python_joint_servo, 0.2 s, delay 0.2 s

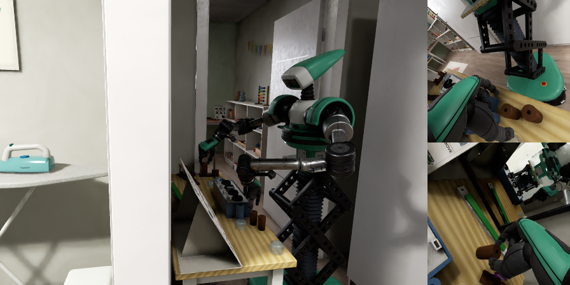R joints 54 54 -59 121 34 -78 37, 492 -182 163, 8 -25 -96, 95 30 0, 14, tips 15 27 124, 16 66 125, 6 45 63, -10 42 56, -22 42 51. L joints 51 60 -60 96 105 -89 -99, 377 237 80, 0 0 -100, 63 77 0, 48, tips 15 -3 125, 15 -90 125, 6 -43 74, -10 -40 66, -21 -39 60. Torso joints 290. Base. Camera 826 1310 549, -24 -95 -18, -97 24 3
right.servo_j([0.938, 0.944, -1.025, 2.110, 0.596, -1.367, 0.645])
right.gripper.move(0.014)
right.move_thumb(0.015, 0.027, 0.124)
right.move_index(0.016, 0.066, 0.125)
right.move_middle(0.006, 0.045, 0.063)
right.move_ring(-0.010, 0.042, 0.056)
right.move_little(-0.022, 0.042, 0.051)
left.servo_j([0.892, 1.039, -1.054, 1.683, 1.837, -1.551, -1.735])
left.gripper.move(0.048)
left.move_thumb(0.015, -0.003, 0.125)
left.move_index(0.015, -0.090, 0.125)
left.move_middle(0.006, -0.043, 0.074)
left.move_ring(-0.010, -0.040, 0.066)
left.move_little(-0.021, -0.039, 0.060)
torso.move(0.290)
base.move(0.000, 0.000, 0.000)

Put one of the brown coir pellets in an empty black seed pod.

right.servo_j([0.960, 0.778, -1.126, 2.235, 0.494, -1.543, 0.753])
right.gripper.move(0.000)
right.move_thumb(0.017, 0.043, 0.119)
right.move_index(0.018, 0.049, 0.120)
left.move_index(0.016, -0.089, 0.125)
left.move_middle(0.006, -0.044, 0.073)
left.move_ring(-0.010, -0.041, 0.065)
